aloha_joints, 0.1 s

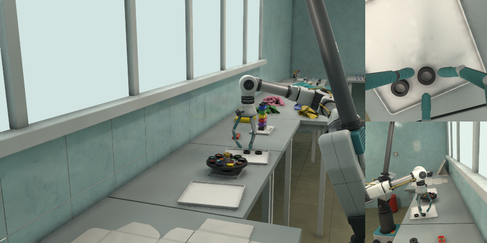R joints 127 68 -92 94 -82 104 -114, 576 -363 860, 0 1 -100, 78 -62 0, 43, tips 0 -28 200, 24 14 199, -24 14 200. Torso joints 129. Base. Camera -80 1295 1361, 51 -84 -21, -86 -51 -2
[2.211, 1.185, -1.612, 1.645, -1.434, 1.808, -1.993, 0.25, 0.000, -0.028, 0.200, 0.024, 0.014, 0.199, -0.024, 0.014, 0.200, 0.129, 0.000, 0.000, 0.000]

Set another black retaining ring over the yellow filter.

[2.206, 1.187, -1.614, 1.646, -1.442, 1.806, -1.993, 0.25, 0.000, -0.028, 0.200, 0.024, 0.014, 0.199, -0.024, 0.014, 0.200, 0.129, 0.000, 0.000, 0.000]
